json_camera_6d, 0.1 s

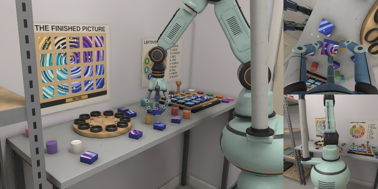R 72 64 1195, -1 97 24, -82 -15 55, 48, tips 0 -32 146, 28 16 147, -28 16 147. Base. Camera 1297, 2 -97 -25
{"arm": {"position": [0.072, 0.064, 1.195], "rotation": [-0.567, 0.192, -0.801, -0.824, -0.148, 0.547], "gripper": 0.048, "thumb": [0.000, -0.032, 0.146], "index": [0.028, 0.016, 0.147], "middle": [-0.028, 0.016, 0.147]}, "base": [0.000, 0.000, 0.000]}

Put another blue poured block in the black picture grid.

{"arm": {"position": [0.100, 0.051, 1.249], "rotation": [-0.435, 0.218, -0.874, -0.901, -0.118, 0.418], "gripper": 0.034, "thumb": [0.000, -0.027, 0.145], "index": [0.020, 0.011, 0.144], "middle": [-0.020, 0.012, 0.144]}, "base": [0.000, 0.000, 0.000]}
